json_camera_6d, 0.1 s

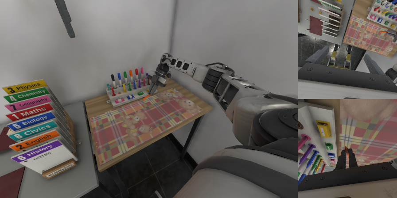R 11 -39 672, -43 81 40, 75 56 -35, 10. L -219 -124 210, 0 77 64, 81 -37 45, 110. Base. Head -36 40. Camera 459, 0 -77 -64
{"right": {"position": [0.011, -0.039, 0.672], "rotation": [0.511, -0.144, 0.847, 0.746, 0.564, -0.354], "gripper": 0.010}, "left": {"position": [-0.219, -0.124, 0.210], "rotation": [-0.582, -0.523, 0.623, 0.813, -0.374, 0.446], "gripper": 0.110}, "base": [0.000, 0.000, 0.000], "head": [-0.621, 0.698]}

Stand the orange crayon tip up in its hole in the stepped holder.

{"right": {"position": [-0.012, -0.053, 0.660], "rotation": [0.354, -0.342, 0.870, 0.798, 0.596, -0.091], "gripper": 0.007}, "left": {"position": [-0.219, -0.125, 0.210], "rotation": [-0.582, -0.523, 0.622, 0.813, -0.374, 0.446], "gripper": 0.110}, "base": [0.000, 0.000, 0.000], "head": [-0.622, 0.696]}
